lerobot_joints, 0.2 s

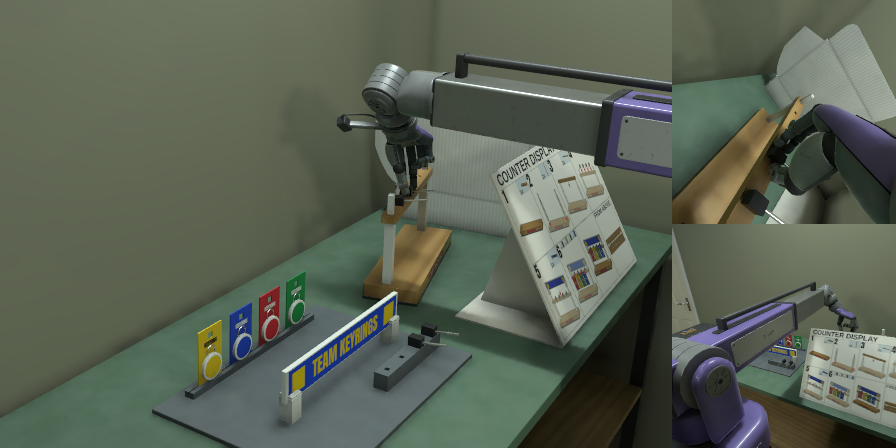R joints 1 90 245 -38 -87 68, 790 -123 177, -18 -6 -98, 32 -95 0, 22, tips 15 29 122, 24 66 123, 6 66 123, -8 31 77, -18 32 69. Torso joints 694. Base. Camera 79 1247 697, 50 -79 -36, -84 -54 2
{"j1.pos": 0.9, "j2.pos": 90.3, "j3.pos": 245.0, "j4.pos": -38.0, "j5.pos": -86.9, "j6.pos": 67.8, "grip.pos": 24, "thumb_x.pos": 14.9, "thumb_y.pos": 29.1, "thumb_z.pos": 121.9, "index_x.pos": 24.0, "index_y.pos": 66.1, "index_z.pos": 122.7, "middle_x.pos": 6.4, "middle_y.pos": 66.3, "middle_z.pos": 122.8, "ring_x.pos": -8.3, "ring_y.pos": 31.2, "ring_z.pos": 77.0, "little_x.pos": -18.1, "little_y.pos": 31.9, "little_z.pos": 69.2, "t1.pos": 693.6, "forward.pos": 0.0, "left.pos": 0.0, "turn_left.pos": 0.0}

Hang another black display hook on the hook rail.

{"j1.pos": 0.8, "j2.pos": 91.9, "j3.pos": 244.6, "j4.pos": -37.9, "j5.pos": -88.2, "j6.pos": 66.9, "grip.pos": 26, "thumb_x.pos": 14.9, "thumb_y.pos": 28.2, "thumb_z.pos": 121.9, "index_x.pos": 23.2, "index_y.pos": 67.4, "index_z.pos": 123.4, "middle_x.pos": 6.3, "middle_y.pos": 67.1, "middle_z.pos": 122.8, "ring_x.pos": -8.3, "ring_y.pos": 31.3, "ring_z.pos": 77.8, "little_x.pos": -18.0, "little_y.pos": 32.7, "little_z.pos": 70.8, "t1.pos": 693.7, "forward.pos": 0.1, "left.pos": 0.0, "turn_left.pos": 0.0}
